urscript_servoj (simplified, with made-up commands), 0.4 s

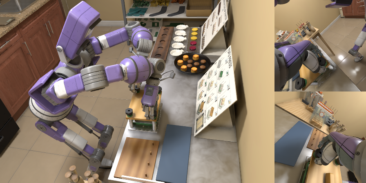R joints 156 16 -126 82 -71 105 -30, 543 -161 130, 0 0 -100, -17 -99 0, 43, tips 15 18 124, 24 75 125, 6 75 125, -10 40 66. L joints 130 40 -83 109 120 -68 -36, 421 14 131, 0 0 -100, 24 97 0, 43, tips 15 -18 125, 24 -75 125, 6 -75 125, -10 -40 66. Torso joints 334. Base. Camera 728 -914 936, -24 72 -65, 97 23 -10
right: servoj([2.7295, 0.2751, -2.2053, 1.4333, -1.2410, 1.8326, -0.5199])
right: rq_move(141)
right: set_thumb([0.015, 0.018, 0.124])
right: set_index([0.024, 0.075, 0.125])
right: set_middle([0.006, 0.075, 0.125])
right: set_ring([-0.010, 0.040, 0.066])
left: servoj([2.2736, 0.6943, -1.4523, 1.9022, 2.1014, -1.1870, -0.6296])
left: rq_move(142)
left: set_thumb([0.015, -0.018, 0.125])
left: set_index([0.024, -0.075, 0.125])
left: set_middle([0.006, -0.075, 0.125])
left: set_ring([-0.010, -0.040, 0.066])
set_torso([0.334])
set_base([0.000, 0.000, 0.0000])

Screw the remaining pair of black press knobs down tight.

right: set_thumb([0.014, 0.017, 0.124])
right: set_index([0.025, 0.074, 0.125])
left: servoj([2.2537, 0.6701, -1.4344, 1.8642, 2.1325, -1.2374, -0.7232])
left: rq_move(177)
left: set_thumb([0.015, -0.023, 0.124])
left: set_index([0.024, -0.067, 0.125])
left: set_middle([0.006, -0.067, 0.125])
